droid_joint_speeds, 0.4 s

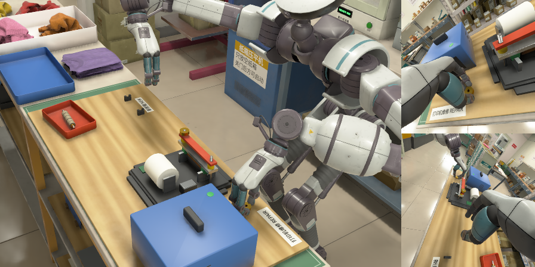R joints 136 58 -77 110 114 -72 -18, 663 -160 1055, -1 0 -100, 30 96 0, 41, tips 22 27 153, 30 88 155, 6 89 154. L joints 113 78 -72 133 57 -81 68, 636 344 885, 1 0 -100, -97 -23 -1, 20, tips 22 -36 153, 30 -78 154, 6 -73 154. Torso joints 277. Base. Camera 1303 1100 1815, -46 -68 -57, -84 54 3

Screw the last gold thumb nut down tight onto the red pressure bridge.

[-0.15, -0.32, 0.14, -0.45, 0.56, -0.69, -1.45, 0.66, 0.000, 0.000, 0.000, 0.000, 0.000, 0.000, 0.000, 0.000, 0.000, 0.31, -0.08, 0.11, -0.06, 0.31, -0.27, -0.09, 0.96, 0.000, -0.004, -0.001, 0.000, 0.006, -0.001, 0.000, 0.000, 0.000, 0.002, 0.000, 0.000, 0.000]
